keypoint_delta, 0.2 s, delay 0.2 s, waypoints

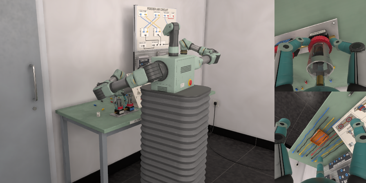R 397 361 2260, 0 100 0, -83 0 56, 142, tips 0 -82 147, 71 41 147, -71 41 147. L -137 568 1891, 0 100 0, -49 0 -87, 51, tips 0 33 145, 29 -17 146, -29 -17 146. Base. Camera 632, 0 23 97, 100 0 0

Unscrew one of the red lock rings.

R499500501501500499500501498 L500500500496501493504501505t500505500i503498500m496498500 B500500500
